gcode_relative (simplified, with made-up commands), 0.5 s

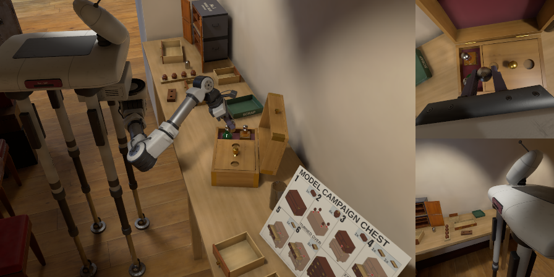R 663 -154 188, 50 -1 -87, -1 -100 0, 30. Base. Camera 528 -1423 1115, 2 79 -62, 100 -5 -3

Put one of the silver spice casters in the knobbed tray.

G91 G1 X3.8 Y-19.5 Z-43.0 A0.0 B-0.2 C-0.8 S0.0
